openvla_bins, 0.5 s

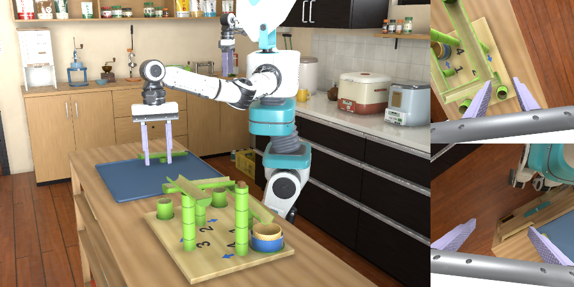R 65 -363 2159, 1 96 29, -23 29 -93, 128. L -167 48 1241, 4 98 20, -98 8 -19, 53. Base. Camera 656, -1 -96 -29

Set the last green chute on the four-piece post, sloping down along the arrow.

128 128 128 128 128 128 255 76 115 210 143 168 141 105 128 128 128
